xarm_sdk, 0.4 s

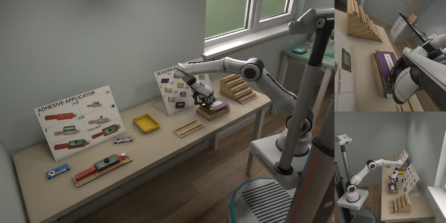R 528 316 56, -1 -1 -100, -46 -89 1, 8, tips 24 44 155, 25 85 157, 9 62 105, -14 57 94, -31 56 84. Base. Camera -726 951 924, 80 -24 -54, -32 -95 -4
arm.set_servo_cartesian([528.1, 315.8, 56.4, 179.4, 0.2, -27.3])
arm.set_gripper_position(49)
arm.move_thumb(24.1, 44.2, 154.6)
arm.move_index(25.2, 84.9, 156.8)
arm.move_middle(9.2, 61.8, 105.2)
arm.move_ring(-13.8, 57.0, 93.9)
arm.move_little(-30.6, 55.8, 84.4)
base.move(0.0, 0.0, 0.0)

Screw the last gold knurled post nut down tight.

arm.set_servo_cartesian([527.3, 316.4, 56.0, 179.6, -0.2, -27.7])
arm.set_gripper_position(0)
arm.move_thumb(25.0, 51.4, 151.8)
arm.move_index(26.4, 78.4, 153.3)
arm.move_middle(9.2, 61.3, 100.6)
arm.move_ring(-13.8, 57.1, 89.9)
arm.move_little(-29.6, 56.3, 80.9)
base.move(0.0, -0.2, 0.0)
